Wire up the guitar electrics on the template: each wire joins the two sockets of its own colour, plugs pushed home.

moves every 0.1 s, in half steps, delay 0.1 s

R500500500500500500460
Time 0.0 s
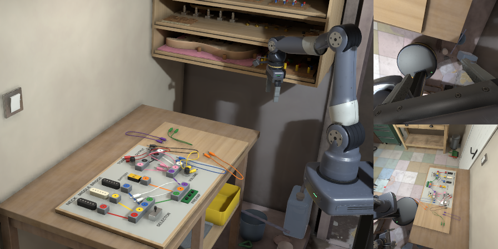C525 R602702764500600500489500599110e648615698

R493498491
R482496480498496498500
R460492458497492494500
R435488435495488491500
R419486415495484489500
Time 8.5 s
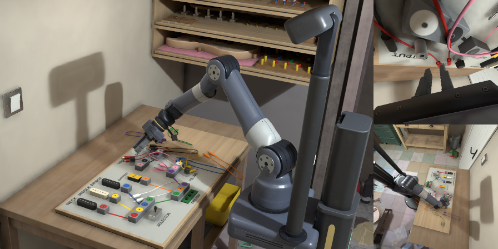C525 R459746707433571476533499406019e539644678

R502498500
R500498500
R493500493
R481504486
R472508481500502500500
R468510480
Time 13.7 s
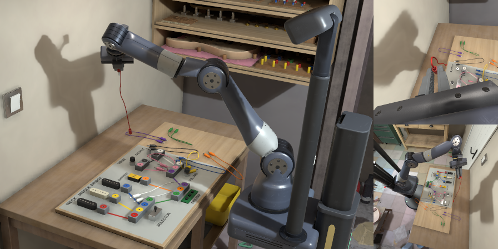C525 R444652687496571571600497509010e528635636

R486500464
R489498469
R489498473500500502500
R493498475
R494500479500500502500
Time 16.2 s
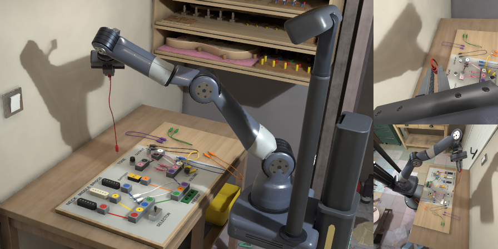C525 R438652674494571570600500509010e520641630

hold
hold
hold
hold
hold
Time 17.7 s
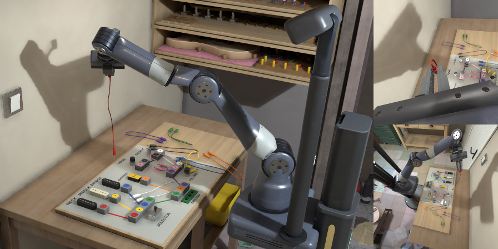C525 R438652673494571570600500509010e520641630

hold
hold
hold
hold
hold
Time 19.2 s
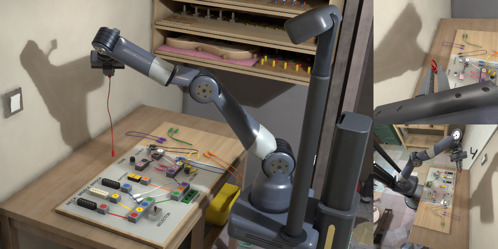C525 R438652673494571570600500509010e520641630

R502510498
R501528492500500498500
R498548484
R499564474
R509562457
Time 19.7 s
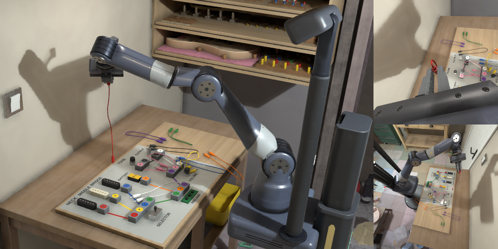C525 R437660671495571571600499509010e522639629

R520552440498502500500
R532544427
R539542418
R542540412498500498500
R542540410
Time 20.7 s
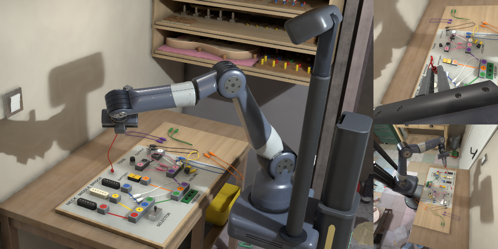C525 R454686628495571571600499508010e537629613

R528570445
R526578446500500498500
R524584446
R524586446
R526586446
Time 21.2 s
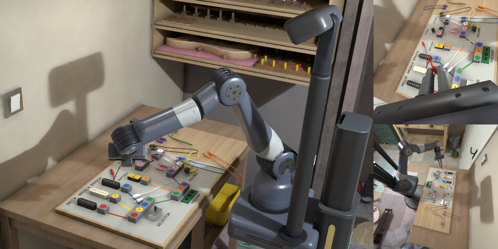C525 R461708612495570571600498509010e535632605

R526582448
R521578454498500502500
R518580466
R512580477
R505560490
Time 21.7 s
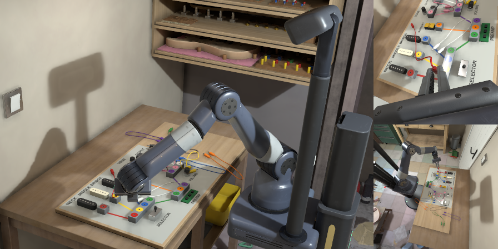C525 R467731600495571571600499508010e531639595

R502538498
R502518502
hold
hold
hold
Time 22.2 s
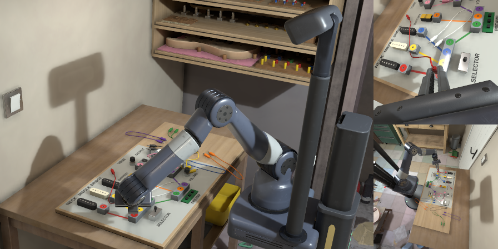C525 R467738599495571570600499508010e528644592

R502498500
hold
R500498500
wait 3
R506500501498502502500
R508502499
R506506499
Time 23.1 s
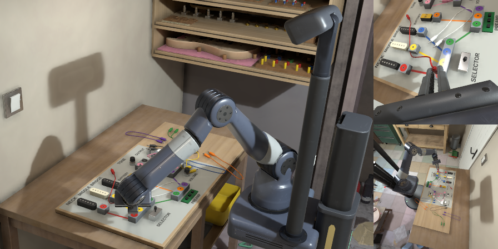C525 R467738599495571570600499508010e528644592

R502510500
R502510502
R502506502
R502506502
R502508500
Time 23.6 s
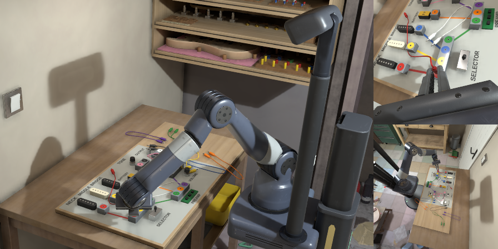C525 R468741599495571570600500507010e527644592

R502508500
R502508500
hold
hold
hold
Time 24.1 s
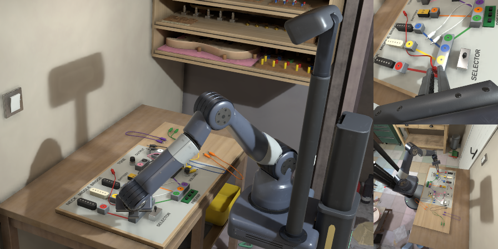C525 R468743599495571570600500508010e526645591

hold
R502508502
R502514502
R502516502
R502520502
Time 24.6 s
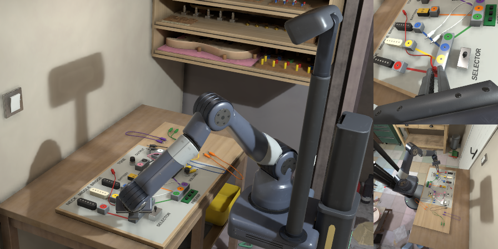C525 R468744599495571570600500507010e526646591

R502522502
R502522502
hold
hold
R502516502
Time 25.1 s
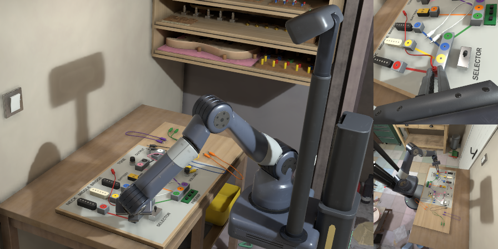C525 R468745599495570572600500507010e525648590

R502512502
R502508502
R502504502
hold
hold
hold
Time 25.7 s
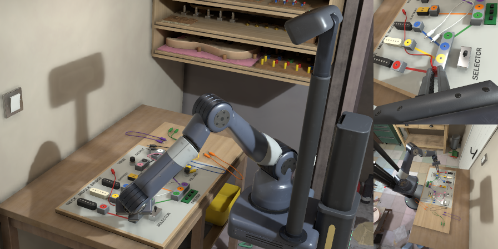C525 R468745599495571570600500507010e526647591

R502504502498500500510
R502504502498500500507
hold
hold
R502492496
R503484488
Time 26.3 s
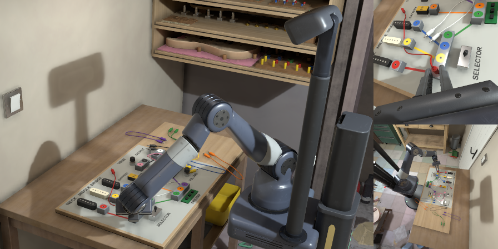C525 R468746599495571570600500507017e525647591

R502468480
R503452476
R504448484500496498500
R500454502501490492500
R494466519502480482500
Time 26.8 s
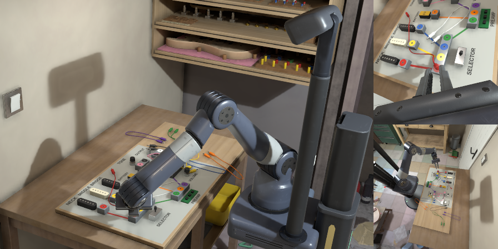C525 R468736594495571570600499509017e529644590

R490486533501470472500
R490496541502462464500
R487500545504456460500
R487500547504452458500
R487498547504452460500
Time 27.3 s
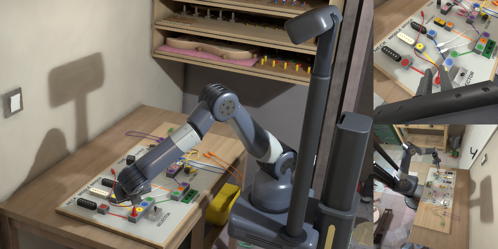C525 R465732602493572569588472538017e530640596

R487498547504454460500
R487498547504454458500
R487498547504454458500
R487498547504454460500
R487498547506452460500
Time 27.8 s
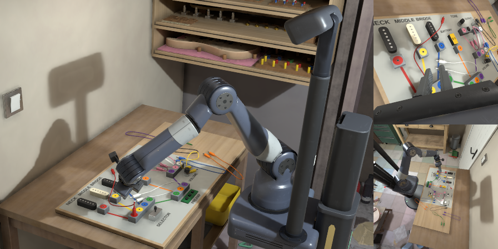C525 R461732615490573568547443567017e529638603

R487500547506452460500
R487500547506454460500
R487498547506454460500
R485498547508452461500
R487498547508452463500
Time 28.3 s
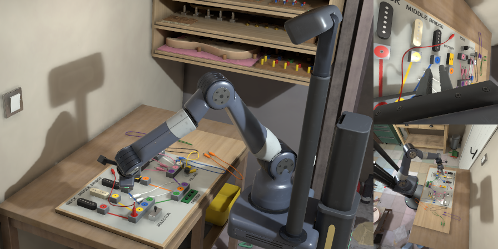C525 R457732628487573567489432572017e528636609

R487498547508452461500
R487498549510452461500
R487498547510452463500
R487498547510452463500
R487498547510454461500
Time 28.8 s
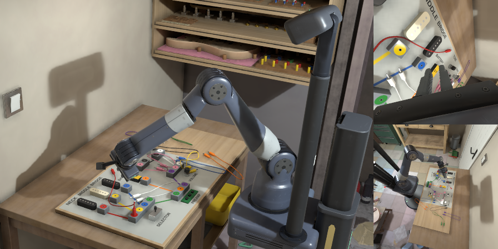C525 R452732641483573566436441549017e527636616

R487498547510454461500
R487498547512452463500
R487498547512452463500
R487498547514452463500
R487498547514452463500
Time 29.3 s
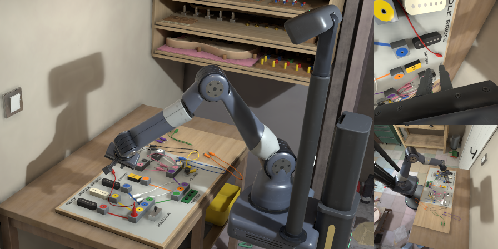C525 R448732654480573566406467507017e526636622

R489508543514456465500
R490522537511462469500
R493540527508472479500
R496554518505484488500
R501552506503492494500
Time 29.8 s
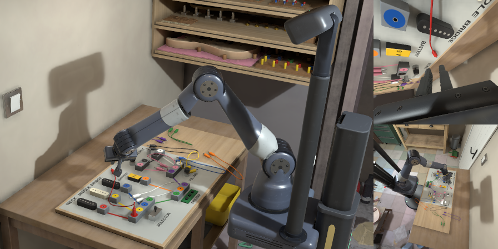C525 R445737664476572565405497469017e523639627

R502534502
R502518500
R502506500
hold
hold
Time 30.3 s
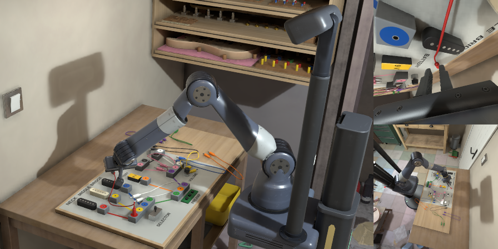C525 R444746665476572565406500465017e518643627

R499502512
R491504525500498502500
R486506535
R486508537502498500500
R491514525502498500500
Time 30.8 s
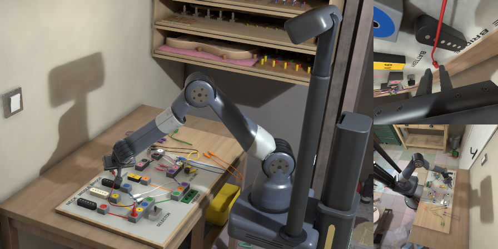C525 R442748670475572565407500464017e517645630

R497518512
R502516502
R502514500
R502508500
hold
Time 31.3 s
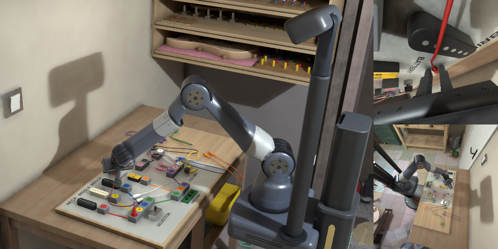C525 R441752673474571565407500464017e514648632

R504500500500500500483
hold
hold
hold
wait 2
R502480500
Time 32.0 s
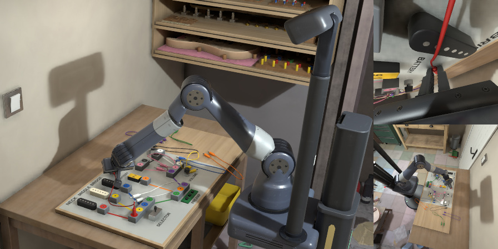C525 R441752673474571566407500464011e514648632

R502456500
R502430500498500502500
R500416496496502502500
R496416479490506503500
R488428459481512504500
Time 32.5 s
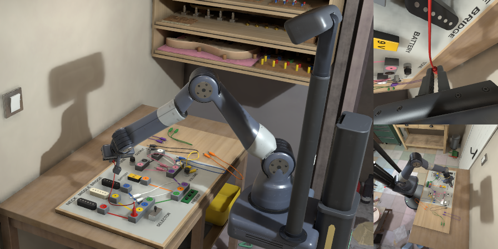C525 R440737672474573564406498465011e520641631

R481454436469518505500
R474482419457524505500
R470496408451524505500
R468500404447522504500
R470502404443520502500
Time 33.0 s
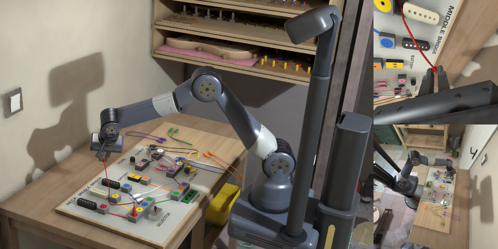C525 R433728651481590539402485486011e522639628

R470500404440518500500
R470500406440514496500
R470500406440512496500
R470500404438508495500
R470500404436504493500
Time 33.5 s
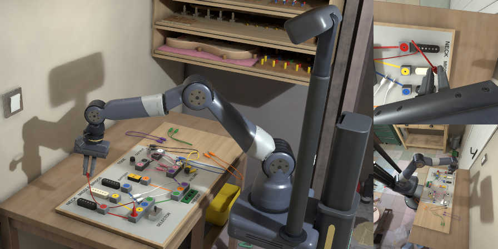C525 R424728624486598488401487510011e515647629

R470500406436500493500
R473500411436498495500
R490498426444496496500
R508498449454494495500
R530498483470496497500
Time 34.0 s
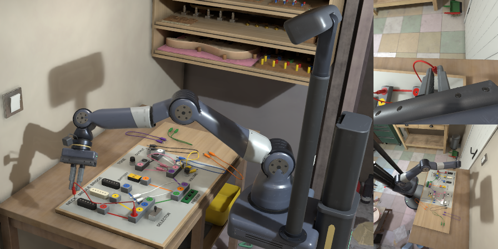C525 R418728600492578438401500511011e506661632

R551502513484498498500
R563498529
R567500533
R563500533
R557506530500500502500
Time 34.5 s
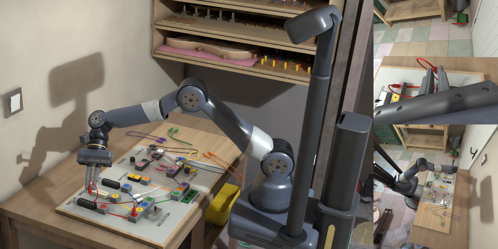C525 R432728605494571430401502510011e512652637

R544526525
R529542515
R513544507502498500500
R506534503
R502518500
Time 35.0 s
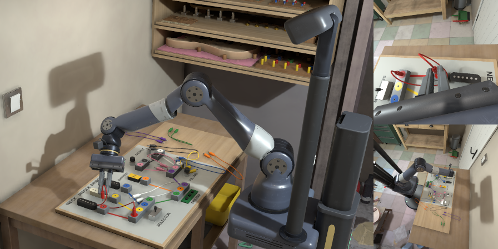C525 R440737609493571430400500510011e515648639

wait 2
R504498500
hold
R504502500500502500500
R504506502
R504506502
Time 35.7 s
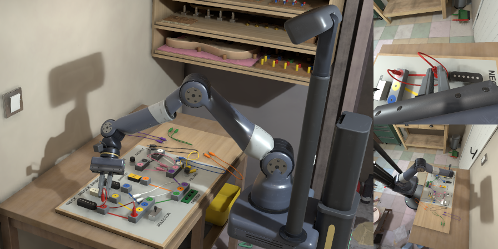C525 R440739609493571430401501510011e514649639

R504506500
R504506500
R502506500
R502506500
R502506500
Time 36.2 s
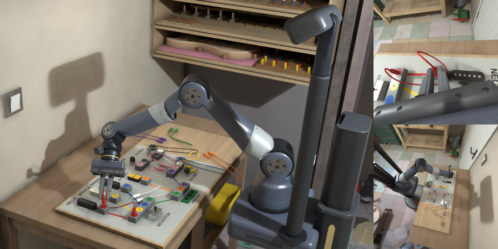C525 R441741609493571430401501511011e514650640

hold
R504502502
hold
hold
R504508502
R504514502
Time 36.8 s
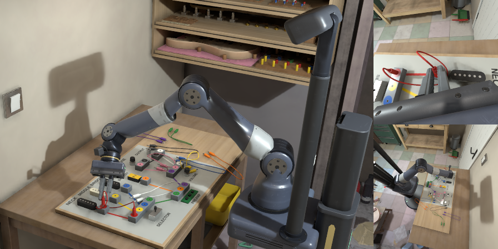C525 R440742609493571430401500511011e513651640

R504518502
R504520502
R504524500
R504524500
R504520500
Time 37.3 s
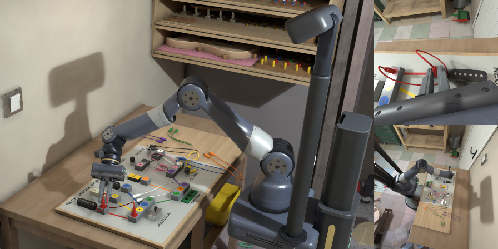C525 R440745609492570429401500511011e512652640

hold
R504514500504500498500
R504508500
R504504500
R504502500
R504500500
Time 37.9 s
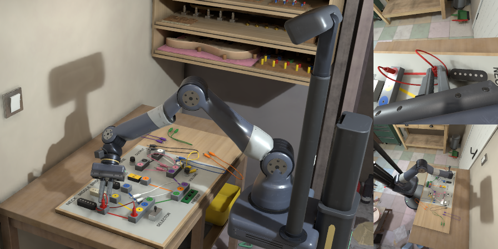C525 R440745609492570429401500511011e512652640

hold
hold
R504500502502500500510
R504500502500500500506
R502498500500500500500
R502498500
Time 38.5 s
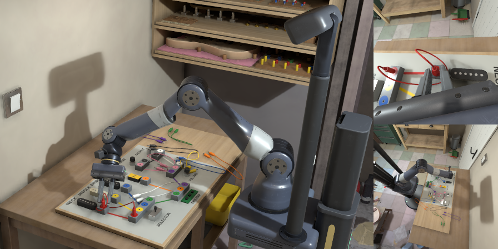C525 R441745610492571430401500511019e512652640

R504492504
R504482515
R506460521
R505430525
R513420528504502496500
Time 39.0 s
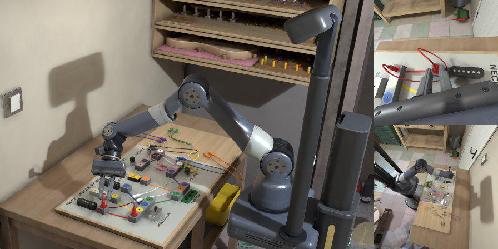C525 R441741612492571430401500511017e514650641

R527430533511504489500
R548452541520508480500
R570478558531514471500
R587496570540520466500
R592500576544522464500
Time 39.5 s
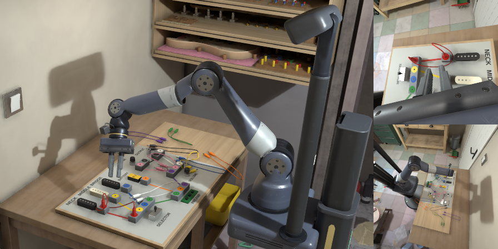C525 R451726623499581442402512518017e525638641

R594500578548522467500
R594502580550522469500
R596500581552524469500
R596500581551524471500
R596500581553522473500
